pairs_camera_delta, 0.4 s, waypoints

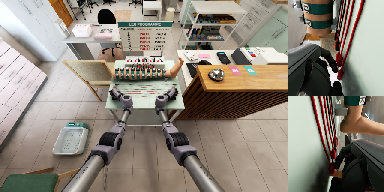R 285 -2 862, 80 29 52, 14 -94 30, 7, tips 15 31 108, 22 62 110, 5 43 75, -11 40 66, -27 38 60. L -287 0 861, -80 30 52, 16 94 -30, 8, tips 16 -30 108, 22 -63 109, 5 -43 75, -11 -40 66, -27 -37 60. Base. Head 0 60. Camera 1579, 0 -50 -87

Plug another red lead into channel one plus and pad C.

R: position x=+0 y=+16 z=-1 rotation rx=-0.1 ry=-0.1 rz=+0.0 thumb thumb_x=+0 thumb_y=+0 thumb_z=+1 index index_x=+0 index_y=+0 index_z=+0 middle middle_x=+0 middle_y=+0 middle_z=+0 ring ring_x=+0 ring_y=+0 ring_z=+0 little little_x=+0 little_y=+0 little_z=+0 | L: position x=+0 y=+14 z=+0 rotation rx=+0.0 ry=+0.1 rz=+0.0 grip=+1 thumb thumb_x=+0 thumb_y=+0 thumb_z=+0 index index_x=+0 index_y=-1 index_z=+0 middle middle_x=+0 middle_y=+0 middle_z=+0 ring ring_x=+0 ring_y=+0 ring_z=+1 little little_x=-1 little_y=+0 little_z=+0 | base forward=+0 left=+0 turn_left=+0.0 | head pan=+0.2 tilt=+0.0
